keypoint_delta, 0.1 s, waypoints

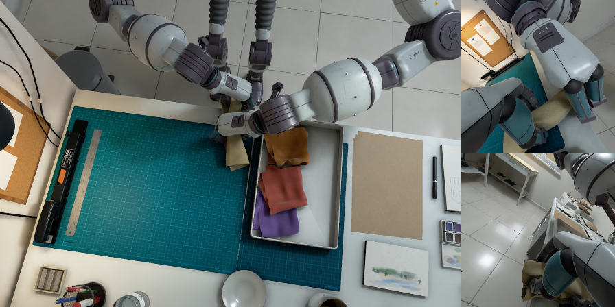R 22 1015 482, -2 100 0, 98 2 -21, 29, tips 21 34 153, 29 82 155, 6 84 155. L 19 1011 366, 3 100 -1, 100 -3 -5, 40, tips 22 -28 153, 30 -88 154, 6 -89 154. Base. Camera 1038, 1 96 29, 100 -1 0

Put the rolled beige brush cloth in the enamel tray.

R501500502504500500496500502t500501500i500500499m500499499 L500500502497500501506500500t500500501i500500500m500500500 B501500500
